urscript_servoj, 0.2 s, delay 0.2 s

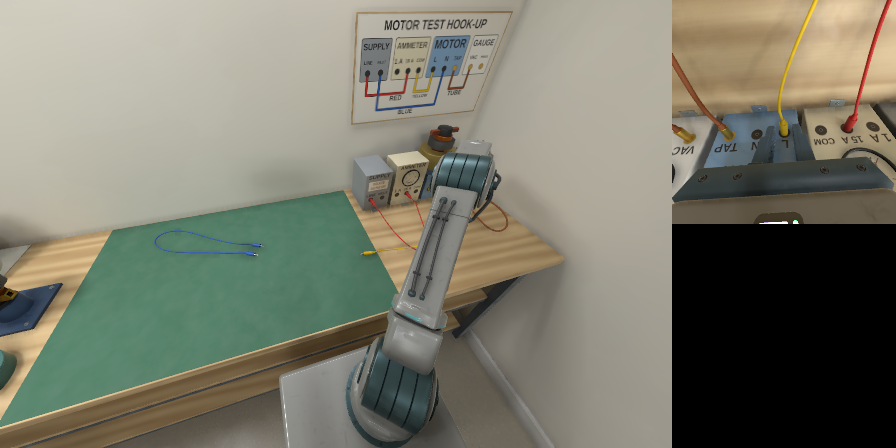R joints 42 48 -11 65 39 53 -68, 606 -478 81, 50 0 -86, 0 100 -1, 24. Torso joints 413. Base. Camera 3 126 609, 69 -21 -70, -29 -96 0
servoj([0.7281, 0.8399, -0.2005, 1.1268, 0.6860, 0.9184, -1.1954])
rq_move(200)
set_torso([0.413])
set_base([0.000, 0.000, 0.0000])

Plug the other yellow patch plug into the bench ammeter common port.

servoj([0.7892, 0.6451, -0.1117, 1.3870, 0.6633, 0.9785, -1.4842])
set_base([0.000, 0.000, 0.0001])
